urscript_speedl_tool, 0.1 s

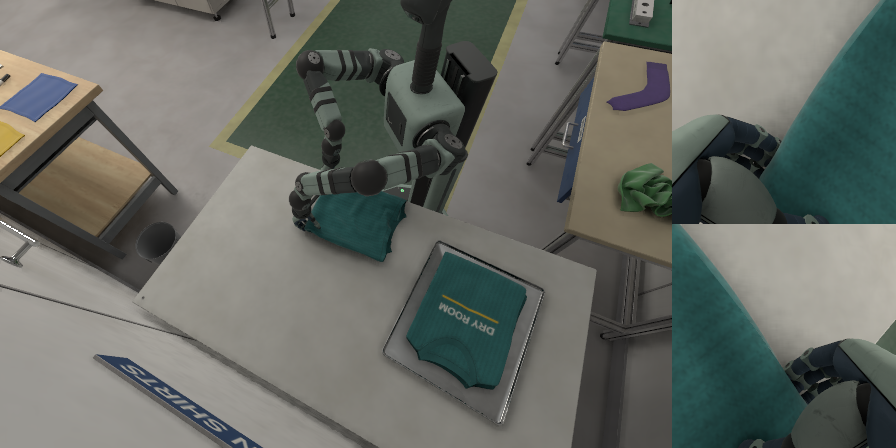R -80 1032 722, 46 87 -19, -80 50 34, 48, tips 13 9 104, 18 70 105, 3 70 105, -11 70 102. L -167 1031 532, 44 86 -23, 76 -50 -41, 48, tips 13 -9 105, 18 -70 106, 3 -70 105, -10 -70 102. Base. Camera 1859, -7 89 46, 100 8 0

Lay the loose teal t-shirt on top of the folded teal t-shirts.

speedl(in_tool([0.004, -0.002, 0.002, 0.00, 0.00, 0.00]), a=5) # right
rq_move(102) # right
set_thumb([0.000, 0.000, 0.000]) # right
set_index([0.000, 0.000, 0.000]) # right
set_middle([0.000, 0.000, 0.000]) # right
set_ring([0.000, 0.000, 0.000]) # right
speedl(in_tool([0.000, 0.000, 0.000, 0.00, 0.00, 0.00]), a=5) # left
rq_move(102) # left
set_thumb([0.000, 0.000, 0.000]) # left
set_index([0.000, 0.000, 0.000]) # left
set_middle([0.000, 0.000, 0.000]) # left
set_ring([0.000, 0.000, 0.000]) # left
set_base([0.000, 0.000, 0.00])
